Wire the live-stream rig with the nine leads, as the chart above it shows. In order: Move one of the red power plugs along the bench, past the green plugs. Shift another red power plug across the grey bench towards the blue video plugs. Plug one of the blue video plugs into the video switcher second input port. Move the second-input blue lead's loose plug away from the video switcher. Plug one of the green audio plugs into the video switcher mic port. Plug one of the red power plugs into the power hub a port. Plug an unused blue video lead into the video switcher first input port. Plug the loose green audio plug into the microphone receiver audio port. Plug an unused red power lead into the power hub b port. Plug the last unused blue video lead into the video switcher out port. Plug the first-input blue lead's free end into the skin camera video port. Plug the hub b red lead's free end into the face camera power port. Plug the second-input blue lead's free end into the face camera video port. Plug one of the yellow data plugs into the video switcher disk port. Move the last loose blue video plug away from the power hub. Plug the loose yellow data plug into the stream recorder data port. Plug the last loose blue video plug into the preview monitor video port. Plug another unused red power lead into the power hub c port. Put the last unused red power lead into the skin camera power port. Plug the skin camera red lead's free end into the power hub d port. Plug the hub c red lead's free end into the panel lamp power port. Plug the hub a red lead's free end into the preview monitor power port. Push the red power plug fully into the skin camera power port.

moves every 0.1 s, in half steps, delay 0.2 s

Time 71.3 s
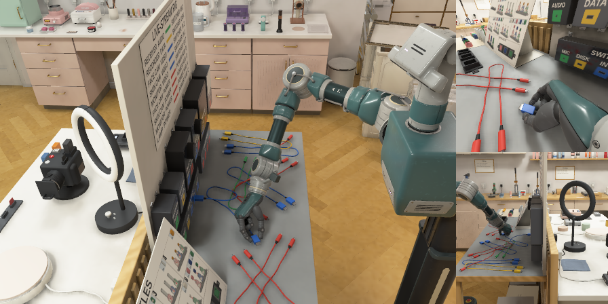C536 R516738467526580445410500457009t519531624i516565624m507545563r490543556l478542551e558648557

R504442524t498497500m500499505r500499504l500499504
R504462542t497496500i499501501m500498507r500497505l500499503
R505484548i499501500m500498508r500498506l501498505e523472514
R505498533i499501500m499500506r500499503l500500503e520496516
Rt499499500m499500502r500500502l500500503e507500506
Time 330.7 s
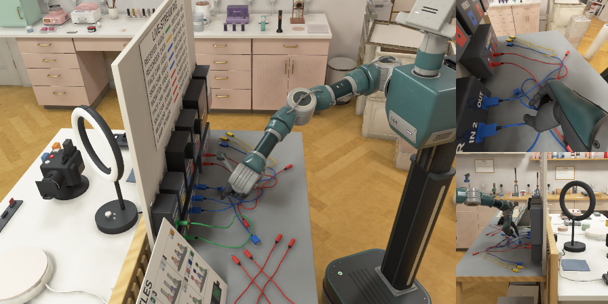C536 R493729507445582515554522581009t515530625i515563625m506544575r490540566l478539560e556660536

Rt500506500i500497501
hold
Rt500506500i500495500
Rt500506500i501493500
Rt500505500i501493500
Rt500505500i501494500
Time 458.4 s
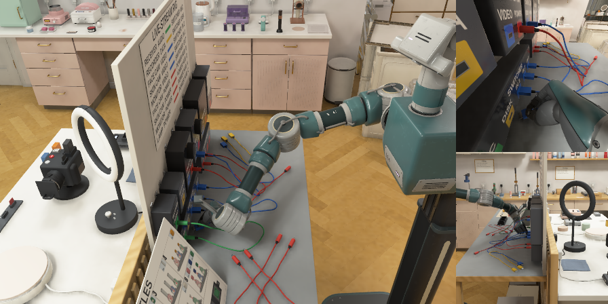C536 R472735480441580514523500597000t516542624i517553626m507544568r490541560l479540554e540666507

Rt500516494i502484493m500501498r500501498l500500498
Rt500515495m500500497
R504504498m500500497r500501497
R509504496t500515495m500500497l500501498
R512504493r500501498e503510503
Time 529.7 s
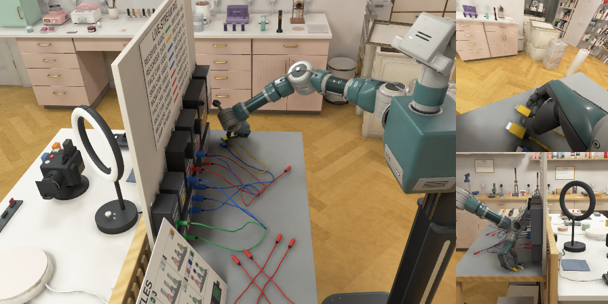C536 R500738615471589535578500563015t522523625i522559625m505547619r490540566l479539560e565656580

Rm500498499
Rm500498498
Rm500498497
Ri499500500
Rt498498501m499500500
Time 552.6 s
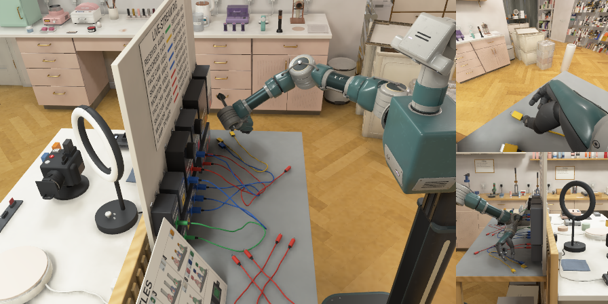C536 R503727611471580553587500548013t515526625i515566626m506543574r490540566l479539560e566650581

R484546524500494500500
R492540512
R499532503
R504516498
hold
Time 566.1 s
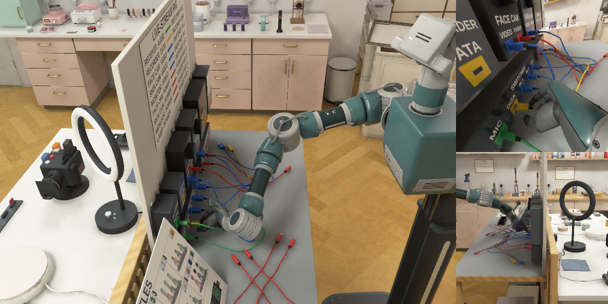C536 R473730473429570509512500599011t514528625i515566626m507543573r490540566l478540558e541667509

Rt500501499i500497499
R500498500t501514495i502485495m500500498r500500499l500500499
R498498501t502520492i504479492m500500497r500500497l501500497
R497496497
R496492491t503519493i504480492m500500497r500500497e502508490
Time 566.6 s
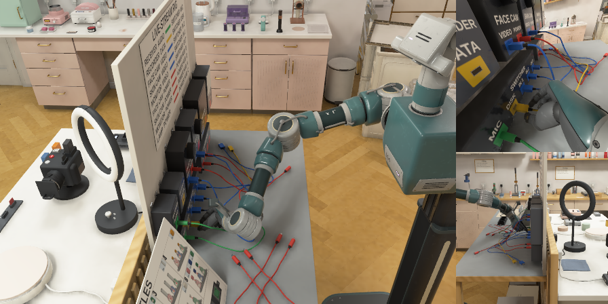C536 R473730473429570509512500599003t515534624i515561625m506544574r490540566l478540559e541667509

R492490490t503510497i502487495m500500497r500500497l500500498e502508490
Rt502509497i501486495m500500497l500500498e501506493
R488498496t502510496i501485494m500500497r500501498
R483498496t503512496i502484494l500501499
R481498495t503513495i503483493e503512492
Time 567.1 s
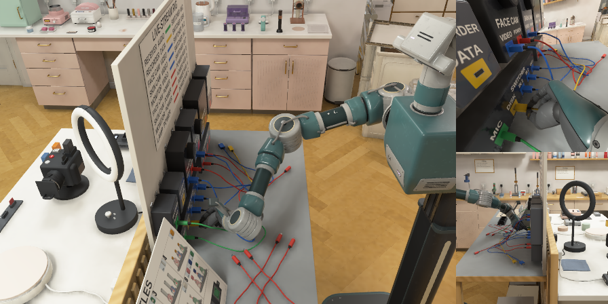C536 R474729473429570509513500599000t515541622i517557624m506544569r490540561l479540555e541668508

R476498495t503514495i503482493e505518491
Rt504515494i504480492
R483496496
R484496498t504517493i504477490r499501499
R478492500500498504500t502518492i499477489
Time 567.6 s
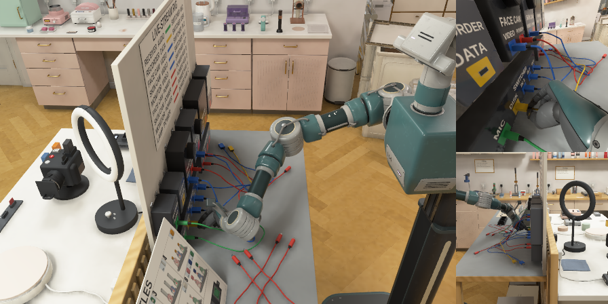C536 R472729472430570510513500599000t514542622i517558625m506544567r490541560l479541554e542671507

R481494501t502519491i499476488m500500499l500500499
Rt506520491i505475489r500501499
Rt506521490i505474488m500500498r500501498
Rt506522489i505473487m500501498l500501499
Rm500501498r500500498l500501498
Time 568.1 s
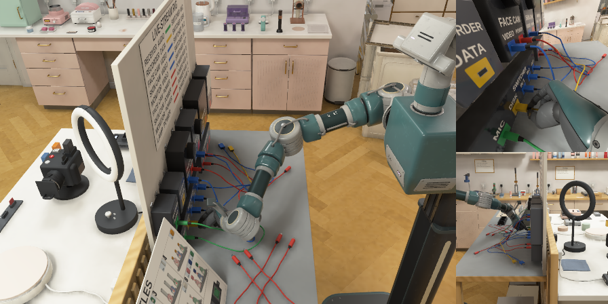C536 R472729472429570510514500599000t511542622i516556625m506544566r490542559l478541553e542671508

R490498498t506519491i504477489m500500499r500500499l500500499
R498498496t505505498i502491496m500500502r500498503l500500502
R501498497t504487502i500507500m500499507r500498507l501498506e496492502
R501498497t503482502i498514500m500499509r500499505l501499504
R509484496t503480502i498516501e495482504
R523458497t500489501i498514501r500500502l500500502e489454509
R548442495t500496501i499504501m500500501e487442521
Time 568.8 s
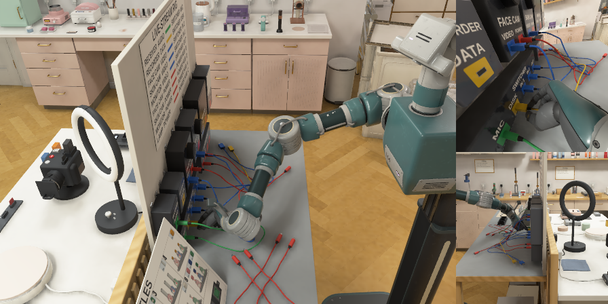C536 R472729472429570509513500599000t514537623i517558624m506544569r490540562l478540556e541670508

R571438494t500501500i500499500m500500501r500500502e489440526
R588446498500500496500t500501500i500497500r500500502l500500501e492430523
R597454505500500489500i500497500e494420518
R600464512498502486500
R602472516498502486500l501499501
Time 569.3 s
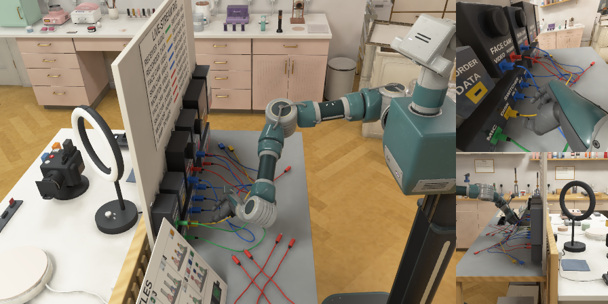C536 R486716472429570509512500599019t515523624i515572625m506543574r490541565l478540558e538655514

R598478528498504486500
R590480545498506486500e511386506
R573484565500510489500e514384512
R552484584500516494500e514440550
R536496598498518494500e515472572
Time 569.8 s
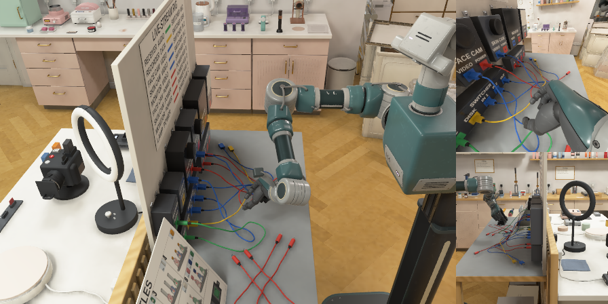C536 R512710479439579508514501599019t515523624i515570626m506543574r490540566l479539560e539639521

R524498605499518498500e519462568
R523498603502518499500e522472569
R524496598502518499500
R519498598500518500500
R510500602500518500500
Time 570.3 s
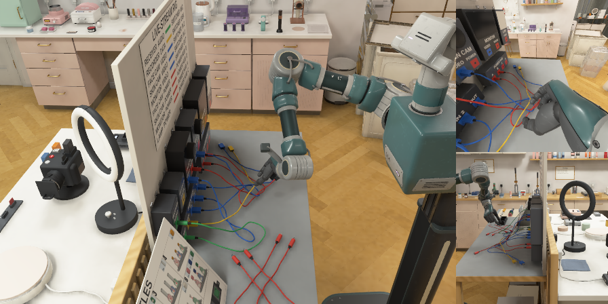C536 R521708502442580516527500596019t515523624i515570626m506543574r490540566l479539560e544626537

R500506604502518499500
R490510602502518499500
R485512599500518500500e542514576
R482514598500518500500e543518571
R481514601502518499500e541516561
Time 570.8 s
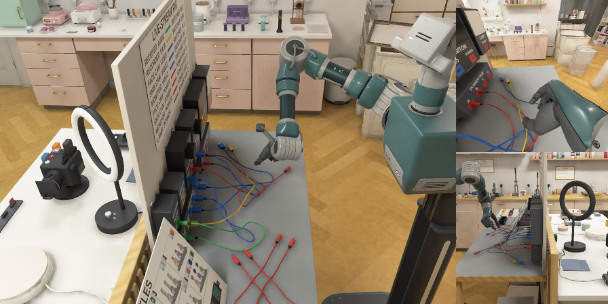C536 R522709533446580526544500590019t515523624i515570626m506543574r490540566l479539560e553625559

R479514600503518501500e542522560
R473514596501516502500e539532553
R462516592500514500500e534540546
R449516586500512500500e521542530
R439516582501512502500e510544518
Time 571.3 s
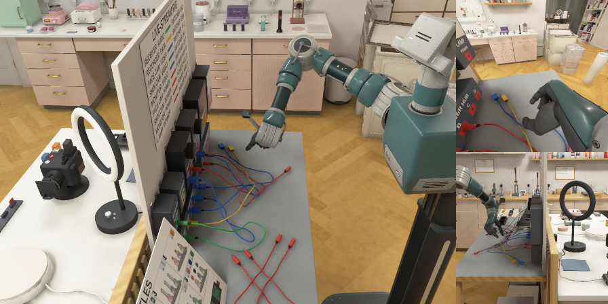C536 R516713560451580534558500582019t515523624i515570626m506543574r490540566l479539560e564631576

R436518574503510501500e494540502
R437522567503508501500e485530491
R446530553501506502500e485536489
R464538534e485540489
R482534518e487530490
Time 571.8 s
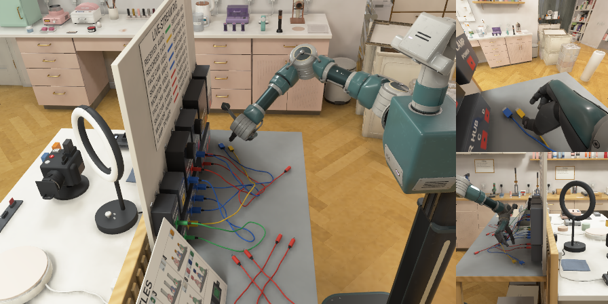C536 R500719583455580539566499576019t515523624i515570626m506543574r490540566l479539560e565641579

R493516503e493516494
hold
hold
hold
hold
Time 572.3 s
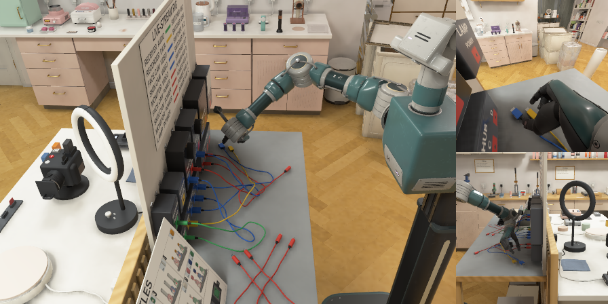C536 R494725588455580540567500575019t515523624i515570626m506543574r490540566l479539560e563647578

R497502503500502500500t500498500i500502500
R492504508t500496500i500504500
R493502505
Rt500498500
hold
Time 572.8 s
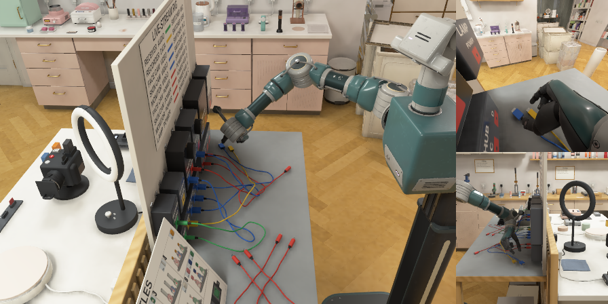C536 R493726589456580540567500574021t515521624i515572626m506543574r490540566l479539560e562647577

hold
R491516510500502500500
R479536522500506500500
R475548523
R480546519501504502500
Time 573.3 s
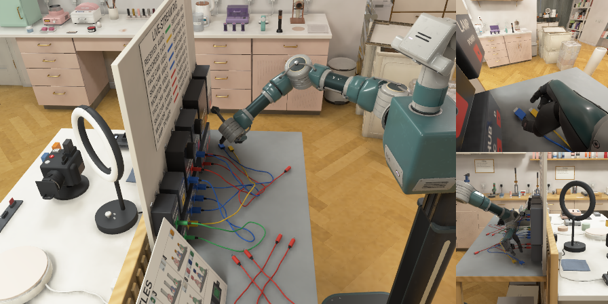C536 R491728591456580541568500573024t515519624i515574626m506544574r490540566l479539560e562648576

R491540510
R499530503
R502516499
hold
Rt498500500
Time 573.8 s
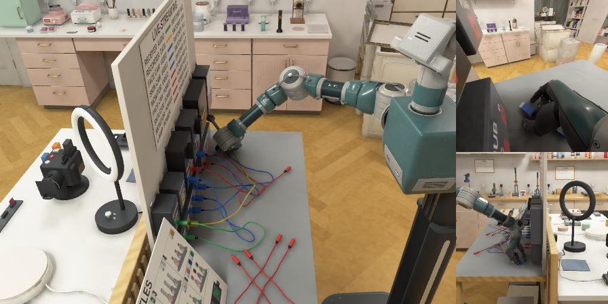C536 R487738595457580542570500571024t516520624i515574626m506544574r490540566l479539560e557656571

hold
Rt498503500i499497500
R502502499t498505500i499495500
R501500502
Rt499505500i500494500
Rt499505500i500493500
Ri500493500
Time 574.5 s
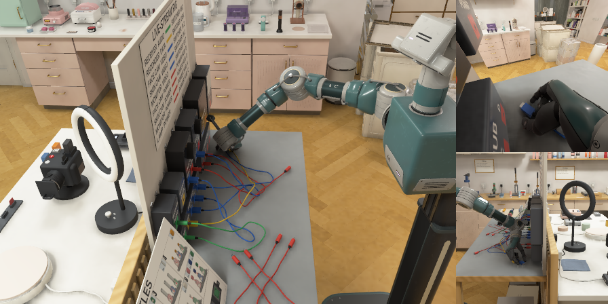C536 R487738595457580542570500571020t516523625i515573626m506543574r490540566l479539560e557657571

Rt499505500i500492500
Rt499505500i500491499
Rt499505500i500491499
Rt499505499i501491499
Ri501494498
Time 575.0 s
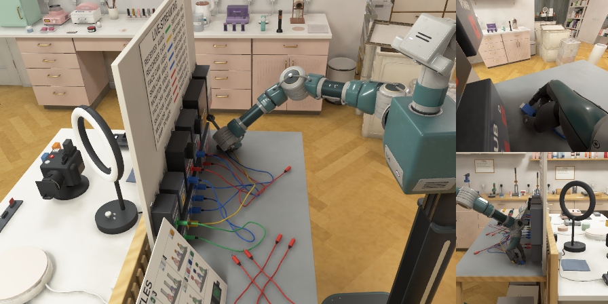C536 R487738595457580542570500571011t516528625i515565626m506543574r490540566l479539560e557656571

Rt500512496i502487495m500500497r500500497l500501498
Rt501520493i503481492l501500497
Rt501521493i503480493m500500497r500500497
Rm500500497r500500497l501500497
R504498498m500500497r500500497
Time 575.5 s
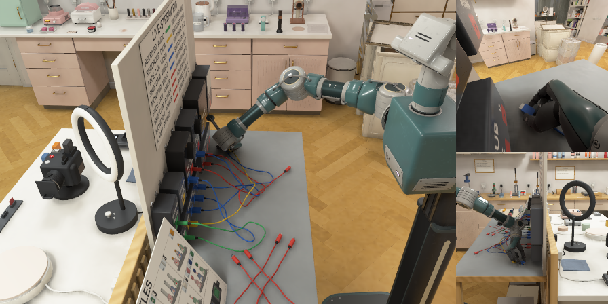C536 R487738595456580542570501571007t516530624i516561625m506544573r490540565l479539559e557656571

R504496498t501519494m500500497l500500498
R504492498m500500497r500500497l500500498
R504482498t501517495i503484494m500500497l500500498
R508464499t501511497i502490497m500500497r500501497l500501498
R518452501500502500500t501509497i501492497m500500497l500501498
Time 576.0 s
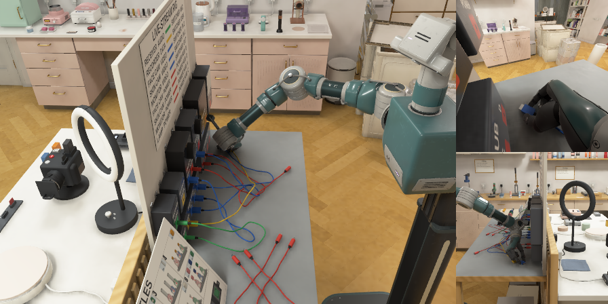C536 R487738595457580542570500572007t516530624i515560626m506544569r490540561l479539555e557656571

R544454508500512500500t501509498m500500497r500501498
R570466512500524500500r500501498l500501499
R589486517502532499500t502510498i502490497m500501498l500501499
R598504518502536499500t502512496i502488496r499501499
R595514519500534500500t502514496i502486496r499502499e531504528
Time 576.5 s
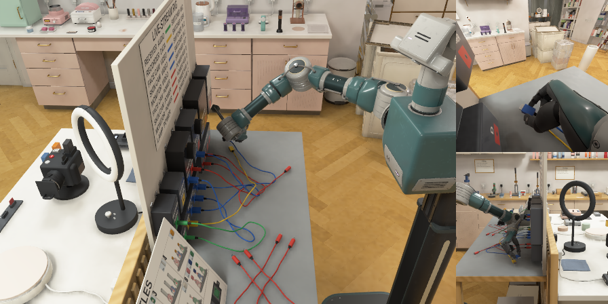C536 R493729597459580544574500567007t515530624i515561625m506544564r490541557l479540552e563650578

R586514519500530500500t502516495i502484495e527502523
R569512515500524500500t502517495i503482494
R552510511500518500500t502511497i502488496
R531504507500510500500t501508498i501491497
R512500502499504498500
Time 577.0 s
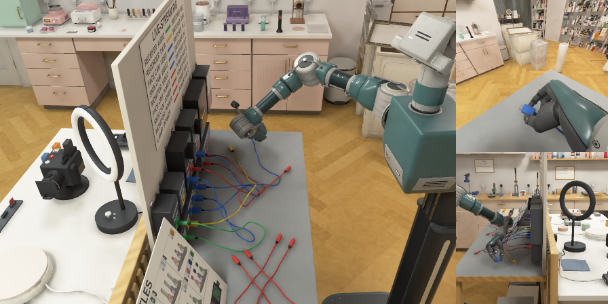C536 R517731603474580554590500543007t515531624i515561626m507545562r490543556l478541551e572650586

Rt501508498
hold
hold
hold
R503514497
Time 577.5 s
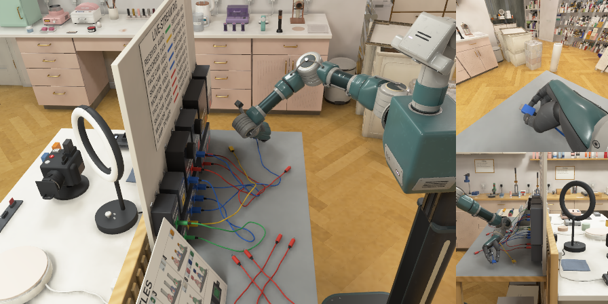C536 R522732604478580556593500537008t516530624i515561626m507545562r490543556l478541551e574650587

R503528497
R501528497
R502518499
R502510499
R504504498
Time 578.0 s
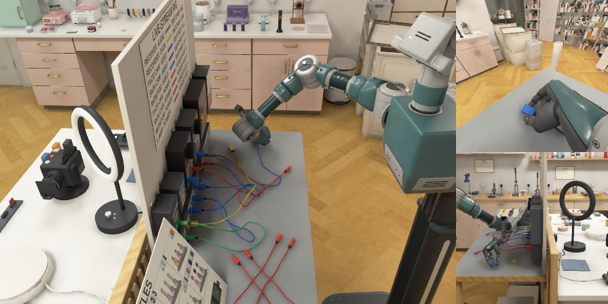C536 R522737604478580556593500537008t516530624i515561626m507545562r490543556l478541551e572653586

hold
hold
R501498497
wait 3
Rt501504499i501495499
Rt501500500i500499500
Rt500499500i500501500
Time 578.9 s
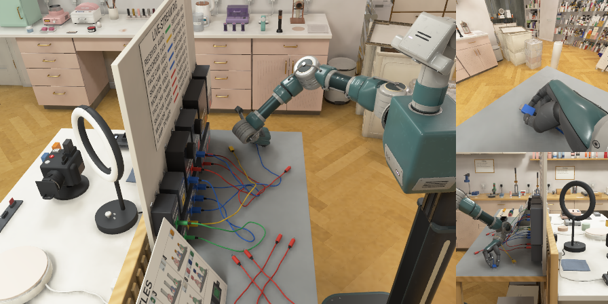C536 R522738604478580556593500537008t516530624i515561626m507545562r490543556l478541551e572653585

Rt500498500i500502500
Rt500498500i500502500
Rt500497500i500503500
Rt500496500i500506500m500499504r500498504l500500502
Rt499497500r500499504l500499503
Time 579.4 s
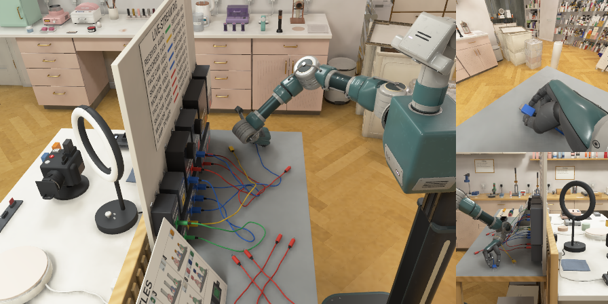C536 R522738604478580556593500537012t516527624i515564626m507545562r490543556l478541551e572653585

Rm500499508r500498507l501498506
Rm500499507r500500504
Rm500500506r500500504l500500503
Rm500500503r500500502l500500502
R502486499m500500502r500500502
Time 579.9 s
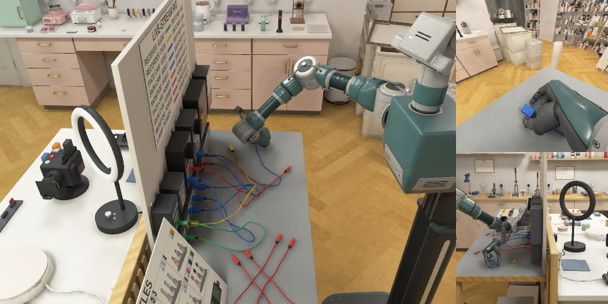C536 R522738604478580556593500537017t515524624i515570626m507543571r490541563l479539557e572653585

R501464497
R491448489498494501500r500499501l501500501
R474442474493484499500r500499501
R460452460489476494500l501500501
R450472452488470492500r500500501
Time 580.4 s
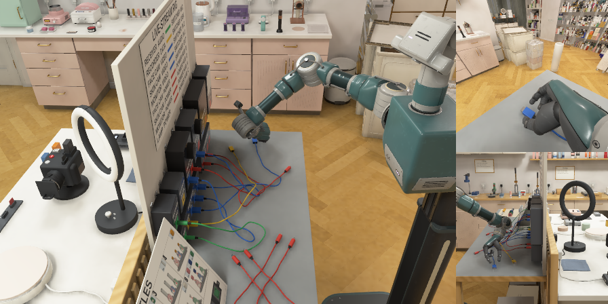C536 R521731603476581554592500540017t515524624i515570626m507543574r490541565l479539559e573651587

R448490448488470492500
R451496449488472492500
R458498457488474492500
R466498464491478493500
R478498474494486496500
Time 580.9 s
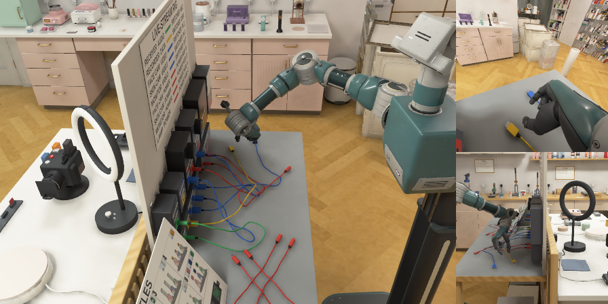C536 R509726591471587539580500560017t515524624i515570626m507543574r490541566l479539559e569647583

R490498487497494499500
hold
hold
hold
Rt505494500i503495500m499499502
Rm499501505
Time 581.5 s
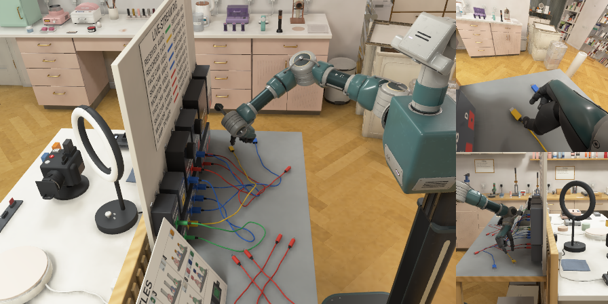C536 R503726585470590531572500569017t515524624i515570626m507543574r490541566l479539559e566647581

Ri503495500
Ri502495500m499502505
Ri502494499m500502505
Rm500502505
Rm500502505
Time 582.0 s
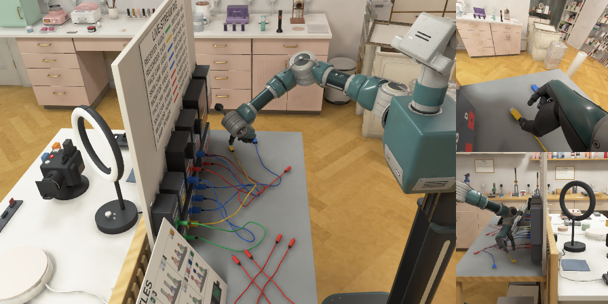C536 R503726585470590531573500569020t520518624i519563626m505544580r490541566l479539559e566647581

Rm500502505
Ri501500500m500503505
Rm500503505
Rm500503505
Rm500503505
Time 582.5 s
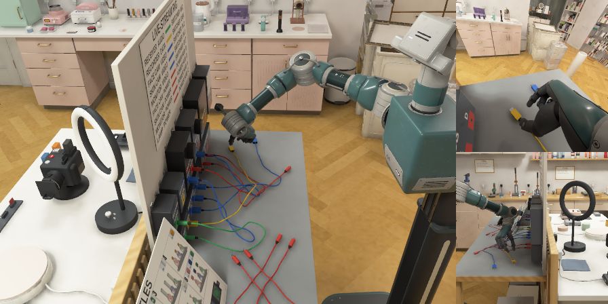C536 R503726585470590531573500569020t520518624i521559625m505548588r490541566l479539559e566647581

Ri500497500m500496500
Rm500496500
Rm500496500
Rm500496500
Rm500496500
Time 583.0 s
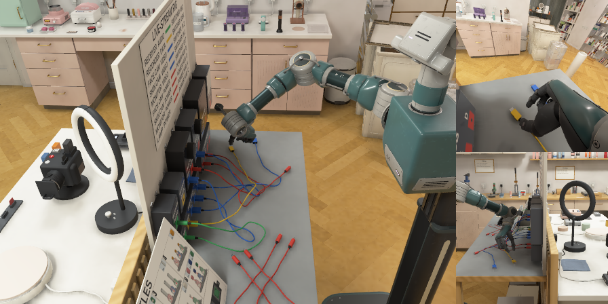C536 R503726585470590531573500569018t520518624i521557625m506546591r490541566l479539559e566647581

Rm500496500
Rm500496500
hold
Rm500498501
Rm500499502
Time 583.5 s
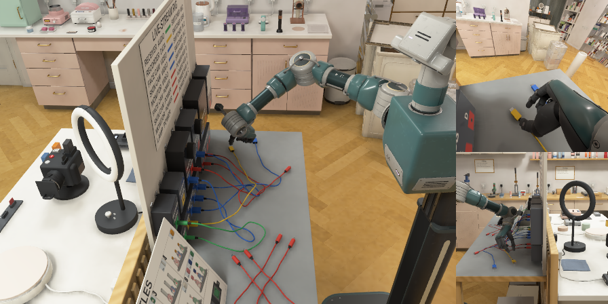C536 R503726585470590531573500569015t520518624i521556625m506541592r490541566l479539559e566647581

hold
Rm500500503
hold
Rm500499502r500497499l501497499
Rm500500503
Rr500497499
Rm500501503r500497499l501498500
Rm500500503l501499501
Rr500497500l501499501
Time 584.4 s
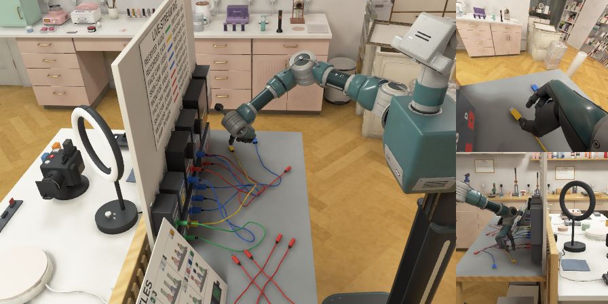C536 R503726585470590531573500569015t520518624i521556625m506539599r490536565l480536559e566647581

Rm500500503r500498501l501499502
Rm500501503
Rr500498502
Rm500501503
Rl501500500
Rm500500502
Rm500500502
R502500499
R500506500500508500500m500501502
R499512503500518500500t500499500m500501502
R495518504501526502500
R494522507503528501500m500501502
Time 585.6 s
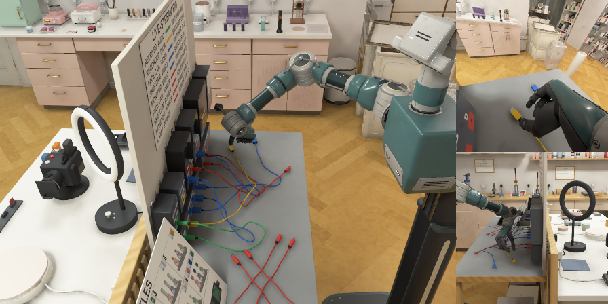C536 R503726586470590532573500568015t520518624i521556625m506541607r491533568l480534560e565647580

R494520507502526499500
R496518506500524500500m500501502
R498520505501518502500
R501522502501510502500m500500502
R502512499m500501502
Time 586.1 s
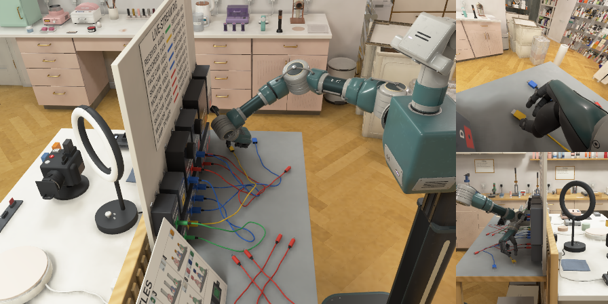C536 R501732588479590539588500548017t520517624i521556625m505542610r491533568l480534560e559653574

R501504497500502500500
R501498497m500501502
hold
hold
Rm500501502
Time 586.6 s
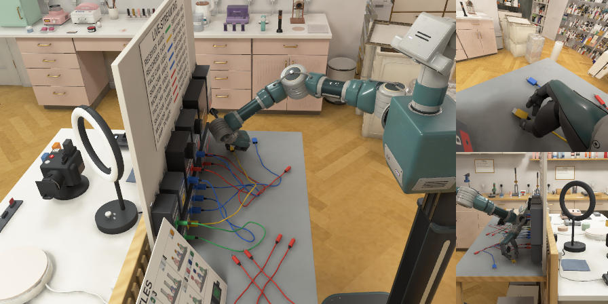C536 R501735588481590540590500543017t520517624i521556625m505543613r491533568l480534560e558655572

Rt497500500m500502502
Rm500502502
Rm500501502
Rm500501502
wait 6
R501504502
R498508505499498498500
R499512503
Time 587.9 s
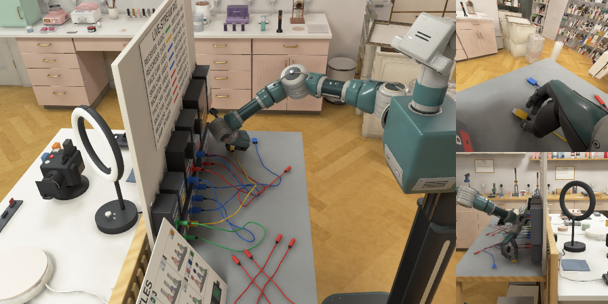C536 R501735588481590540590500543019t517517624i521556625m505546617r491533568l480534560e558655572

R500512500
R501510497
R503506497
hold
Rt499503500
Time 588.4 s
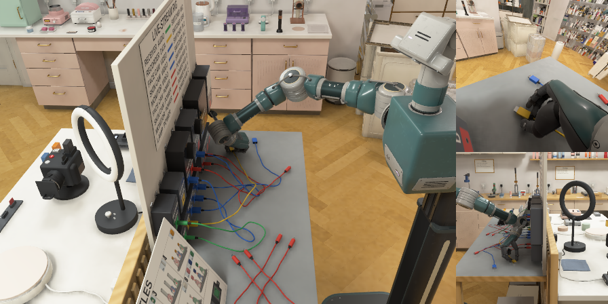C536 R500738589481590539590499544018t517518624i521556625m505546617r491533568l480534560e557657570

Rt498505500
R502500499500500500500t497506500
Rt497506500i500497500
R504502500t494505501
Rt492505501
Rt491505500i499500500
Rt492509499i500501500
